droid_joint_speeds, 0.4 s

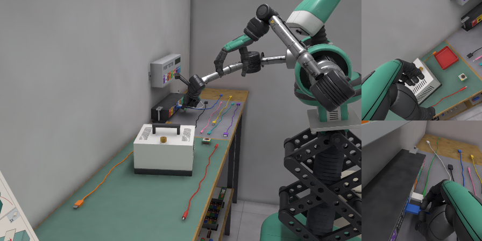R joints 93 10 -98 62 -134 100 -24, 665 -123 28, 46 -7 -89, -6 -100 5, 0, tips 17 38 105, 19 55 107, 6 44 69, -10 40 61, -21 40 55. L joints -30 84 85 131 94 -96 36, 371 332 308, 0 0 -100, -100 0 0, 61, tips 15 -9 125, 21 -85 126, 4 -85 125, -12 -86 122, -27 -87 110. Torso joints 192. Base. Camera 218 1621 538, 24 -92 -30, -97 -26 1

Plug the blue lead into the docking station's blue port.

[0.01, 0.06, 0.00, 0.15, 0.00, 0.06, 0.06, 0.99, -0.004, -0.017, 0.006, -0.003, 0.017, 0.005, 0.000, 0.000, -0.001, 0.001, 0.000, 0.001, -0.003, 0.000, 0.000, 0.01, -0.01, 0.01, 0.01, 0.01, -0.01, 0.00, 0.37, 0.000, 0.000, 0.000, 0.000, 0.000, 0.000, 0.000, 0.000, 0.000, 0.000, 0.000, 0.000, 0.000, 0.000, 0.000, 0.000, 0.001, 0.000, 0.002]
